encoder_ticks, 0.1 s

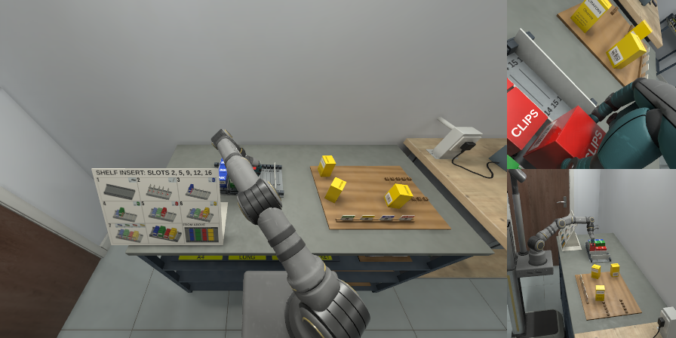R joints -40 61 -26 44 -11 96 117, 545 164 110, 0 -1 -100, -7 -100 1, 25, tips 13 14 104, 13 64 105, 6 38 53. Torso joints 559. Base. Head 0 46. Camera 21 160 682, 70 0 -72, 0 -100 0
1597,2744,1757,2550,1925,3136,3383,25,13,14,104,13,64,105,6,38,53,559,0,0,2048,2048,2570

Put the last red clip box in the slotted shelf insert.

1609,2777,1761,2518,1931,3136,3390,9,14,30,102,15,47,102,6,38,53,559,0,0,2048,2047,2570
